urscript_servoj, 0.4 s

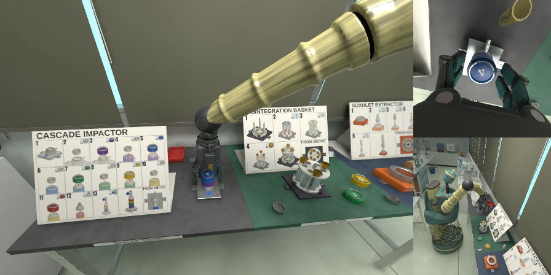R joints 147 13 50 121 -42 -54 57, 527 61 75, 0 0 -100, 23 -97 0, 74. Torso joints 398. Base. Camera 140 12 471, 85 12 -51, 14 -99 0
servoj([2.5741, 0.2299, 0.8805, 2.1046, -0.7258, -0.9423, 0.9946])
rq_move(86)
set_torso([0.398])
set_base([0.000, 0.000, 0.0000])

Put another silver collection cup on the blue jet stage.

servoj([2.6176, 0.2950, 0.8859, 2.1195, -0.7053, -1.0007, 0.9618])
rq_move(122)
